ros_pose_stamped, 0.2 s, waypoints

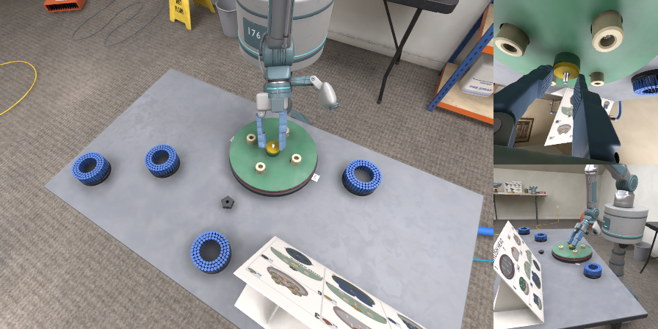R 477 257 78, 54 38 -75, -43 89 13, 38. Base. Camera 871 437 694, -41 -31 -86, -54 84 -5
pose: {position: {x: 0.4772, y: 0.2575, z: 0.0780}, orientation: {x: -0.188, y: 0.916, z: 0.138, w: 0.325}}
gripper: {position: 0.0379}
base: {forward: 0.0000, left: 0.0000, turn_left: 0.000}

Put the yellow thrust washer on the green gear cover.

pose: {position: {x: 0.4769, y: 0.2580, z: 0.0768}, orientation: {x: -0.188, y: 0.917, z: 0.137, w: 0.325}}
gripper: {position: 0.0491}
